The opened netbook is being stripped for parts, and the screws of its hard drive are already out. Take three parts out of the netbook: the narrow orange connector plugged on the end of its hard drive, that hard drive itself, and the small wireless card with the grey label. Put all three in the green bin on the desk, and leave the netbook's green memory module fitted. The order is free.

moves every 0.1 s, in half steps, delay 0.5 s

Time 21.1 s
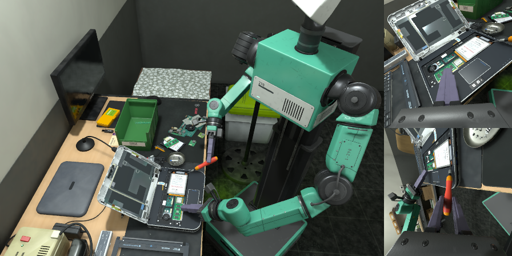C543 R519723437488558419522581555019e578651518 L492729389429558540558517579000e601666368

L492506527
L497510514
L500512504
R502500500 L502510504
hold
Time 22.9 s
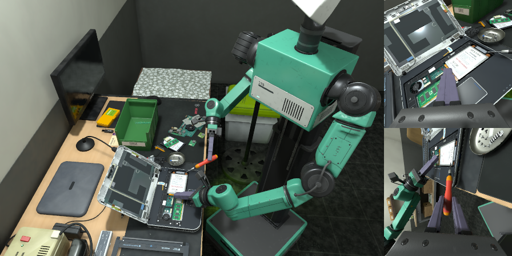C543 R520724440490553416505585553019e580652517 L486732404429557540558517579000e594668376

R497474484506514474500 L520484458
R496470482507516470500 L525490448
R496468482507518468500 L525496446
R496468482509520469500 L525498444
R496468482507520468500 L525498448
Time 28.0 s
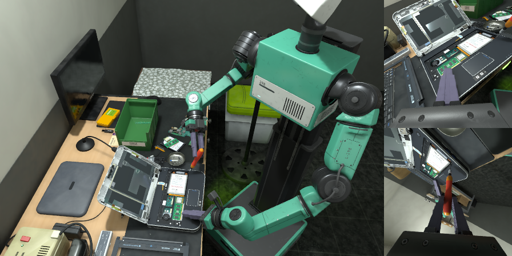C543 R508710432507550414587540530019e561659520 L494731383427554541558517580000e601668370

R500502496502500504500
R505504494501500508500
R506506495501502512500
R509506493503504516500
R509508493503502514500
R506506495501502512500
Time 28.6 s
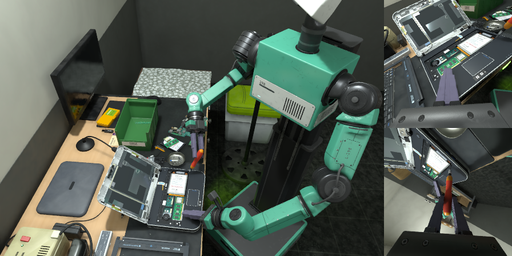C543 R508711432505551414586541530019e562659519 L494731383427554541558517580000e601668370

R502504496501500508500
R503504494
hold
hold
hold
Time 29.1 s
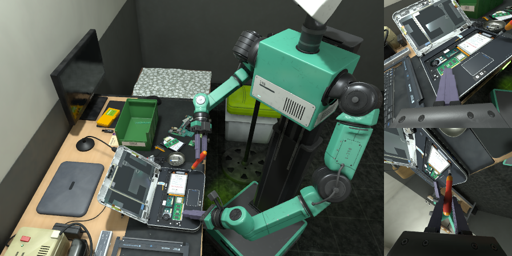C543 R510712432498552415582550528019e568657518 L494731383427554541558517580000e601668370

R502504496501498506500
R504506496501500508500
R505504494501500508500
R505504494501500510500
R505506494501500512500
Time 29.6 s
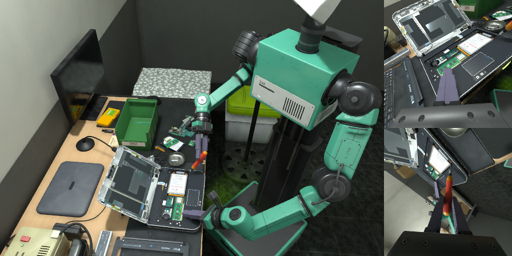C543 R510712432496552415581552528019e570657518 L494731384427554541558517580000e601668370

R505506492501502512500 L508530497
R505506492503502512500 L506522497
R505508492505500514500 L504514498
R507510493505500516500 L504504498
R507510493504500518500 L504496500
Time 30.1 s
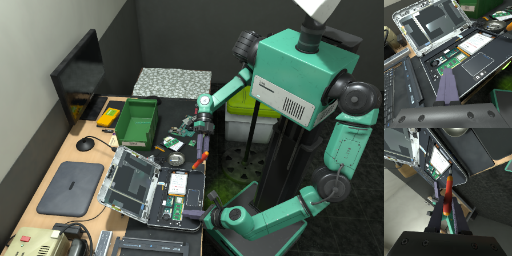C543 R512712432492552415577557528019e572656518 L494731384427554541558517580000e601668370

R506512497508494521500 L499490508
R510514501514486521500 L490486519
R512512503516480523500 L487492533
R512514505516478523500 L483496539
R511514509512476525500 L482500541
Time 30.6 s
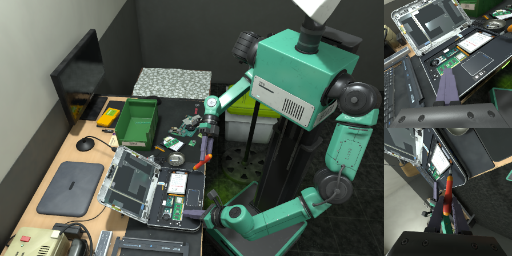C543 R514714430484553417570566529019e579654515 L494731384428557540558517580000e602667369

R511516513508476525500 L483502539
R510518519502476526500 L484502541
R510520523498476528500 L485502539
R508520523494476528500 L487502539
R506520523494478528500 L487502537
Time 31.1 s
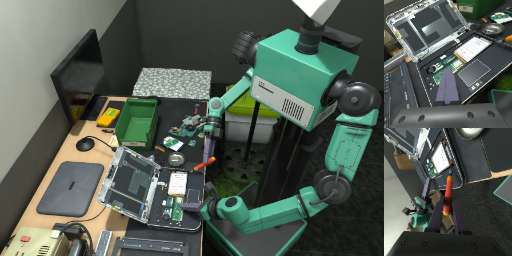C543 R517718431485561422547574548020e579652517 L491729391429558540558517580000e600667369

R504518522494480526500 L492506525
R504514518494482524500 L497510514
R503504512495486516500 L500512504
R503494506497492510500 L502510504
R504492502
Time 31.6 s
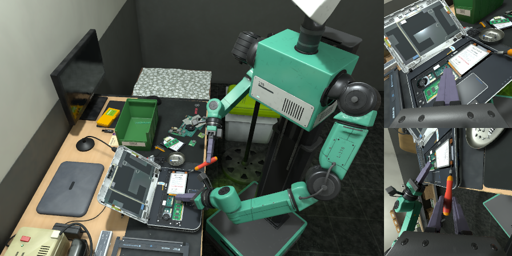C543 R519723436488556418520582553020e580652516 L487730401429558540558517579000e596667372

hold
R502498500 L502500500
hold
hold
hold
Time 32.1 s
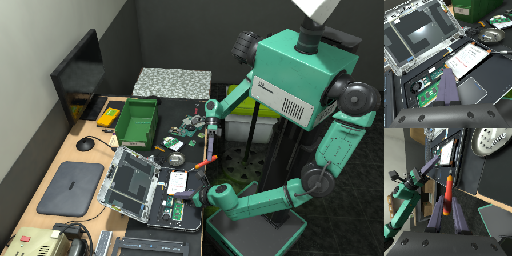C543 R519725440490551415501586551020e581654514 L485732404429558540558517579000e594668375

R502498502
R506498503
R506498503
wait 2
L502500502
L502500504
R502498502 L503500508
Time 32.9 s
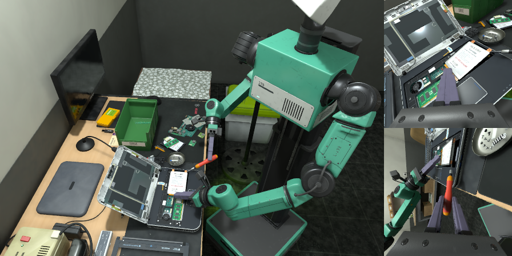C543 R520724440490551415501586551020e581653514 L486732404429557540558517580000e594668376

R502498504 L503500510
R501498506 L503500512
R501498508 L503502514
R501498510 L503502514
R501500510 L503502512
R501500508 L501502510
R501500506 L501502508
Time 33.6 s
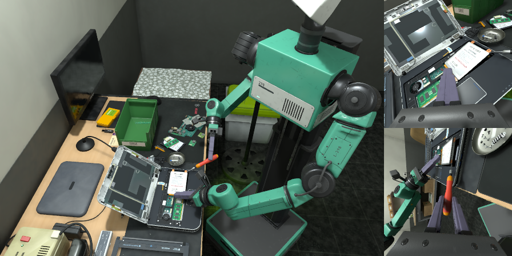C543 R520724440490551415501586551020e582653514 L486732404428557540558517580000e594668376

R504504504
R506508505
R511504507 L502500502
R517496508
R519494508
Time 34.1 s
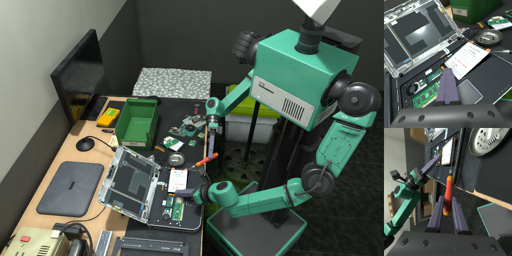C543 R521724443490551415501586551020e582652515 L486732407428557540558517580000e594669376

R519494508
hold
hold
R502498500
hold
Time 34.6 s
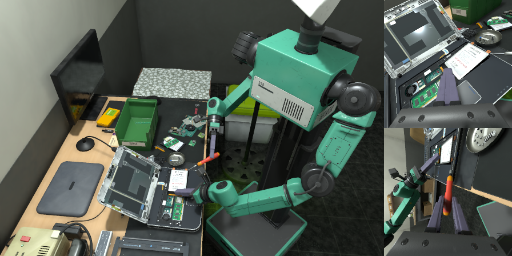C543 R523725444489551415501586551020e584651514 L486733407429557540558517580000e594669376

L500498500
R501492494501504494500 L500486496
R499482488503508488500 L501474488
R498472480506512480500 L509476471
R498464472506518476500e501482514 L518484457
R499458468506520472500e505486508 L521490446
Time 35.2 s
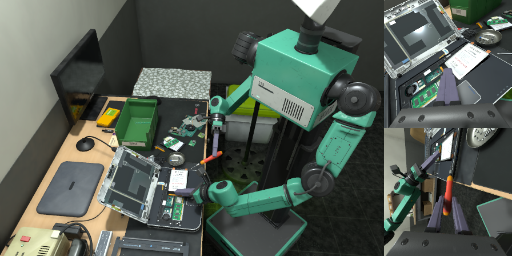C543 R525724445490551415501586551020e585650514 L486733407429558540558517579000e594669376

R497456468506522472500e508492499 L523494442
R493460467507520470500e496500504 L523496440
R489464465505518468500e475512510 L523498440
R479472462503516466500e455532510 L520504450
R469478459501514464500e444550501 L517508461
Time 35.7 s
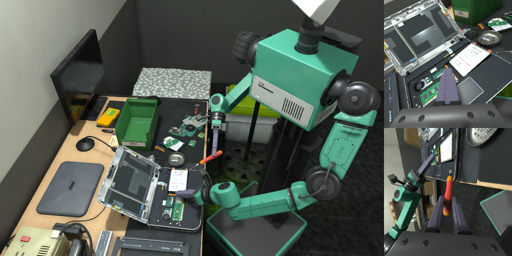C543 R524718440489556418520582554020e586646517 L488728400429558540558517580000e598667369

R466482457501514464500e435560488 L510512477
R466484457501512464500e431560480 L505514490
R466484457499512464500 L502512500
R466482457499512464500 L502512502
R466482455501512464500 L502512502
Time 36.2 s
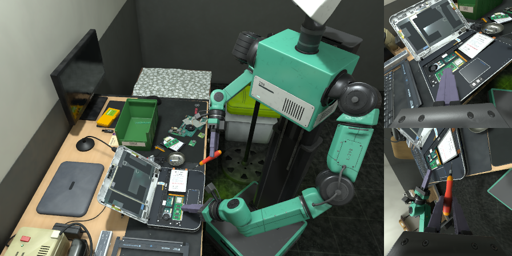C543 R522709431492563423548571552020e581649519 L493728386429557540558517579000e602666367

R464482455501512464500 L502518502
R462484454499512464500 L502524502
R462484454499512464500 L502528502
R464488457501510468500
R465496461500508474500
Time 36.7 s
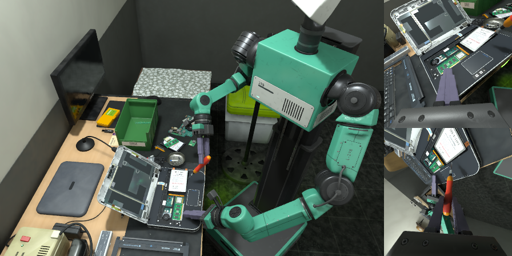C543 R511705418506564423576547545019e559666511 L495731383428557540558517580000e602667368

R473508469500506482500
R482516478499502488500
R489514487
L502530502
hold
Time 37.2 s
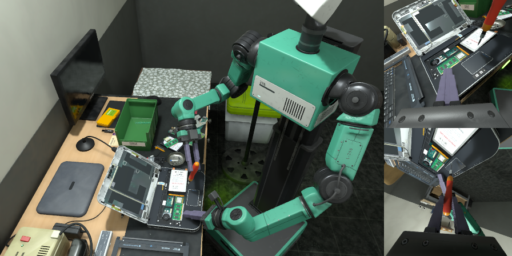C543 R503701408517561422590523538019e545672501 L495731383427555541558517580000e602668370

hold
hold
hold
hold
hold
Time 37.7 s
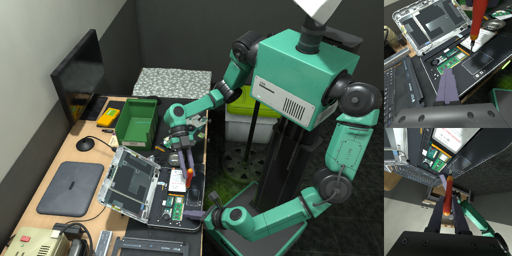C543 R499703403522558422592514536019e540674496 L494731383427555541558517580000e601668370

hold
R494502497
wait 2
R496500498
hold
R496502498
R496508498
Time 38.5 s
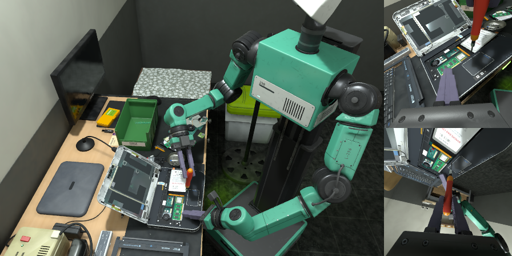C543 R499704403522558422592514536019e540674496 L494731383427554541558517580000e601668370

R496514498500502500500
R498516498
R498516498
R498514498502500500500
R496512498
R496508498
